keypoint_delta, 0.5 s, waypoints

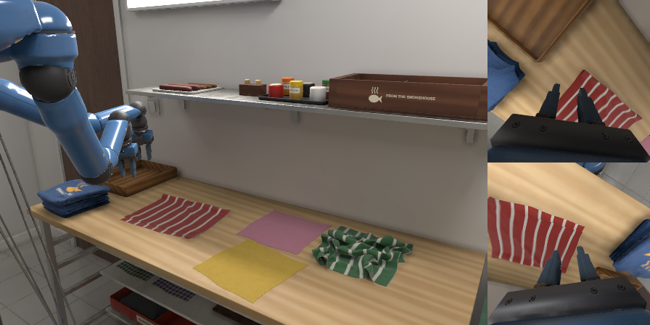R -466 507 1481, 1 99 14, -100 1 3, 32. L -458 507 1714, 0 98 18, 100 1 -4, 35. Base. Camera 724, -1 30 95, 100 2 0

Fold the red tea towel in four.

R500620500500501500500500500 L500620500 B500500500
